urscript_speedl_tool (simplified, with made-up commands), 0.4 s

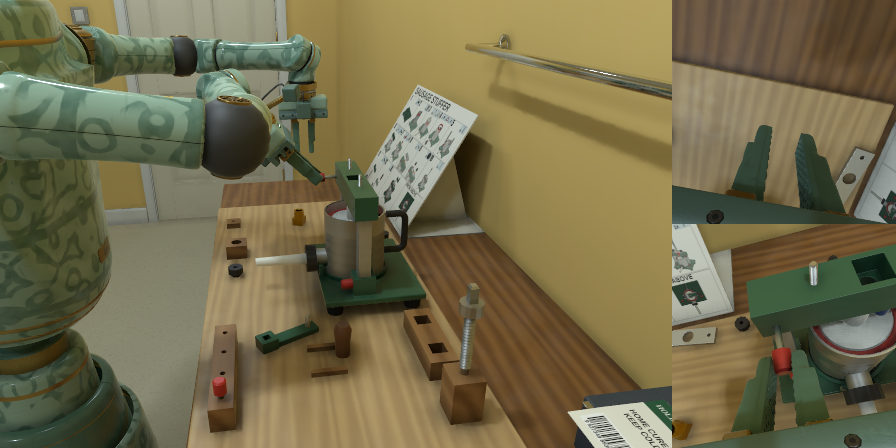R -42 293 905, 70 71 11, 15 0 -99, 15. L -78 326 1223, 1 100 0, 99 -1 13, 22. Base. Camera 485, 0 39 92, 100 1 0

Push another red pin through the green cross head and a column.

right: speedl(in_tool([0.027, 0.000, 0.025, 0.00, 0.00, 0.00]), a=5)
right: rq_move(234)
left: speedl(in_tool([0.000, 0.000, 0.000, 0.00, 0.00, 0.00]), a=5)
left: rq_move(205)
set_base([0.000, 0.000, 0.000])
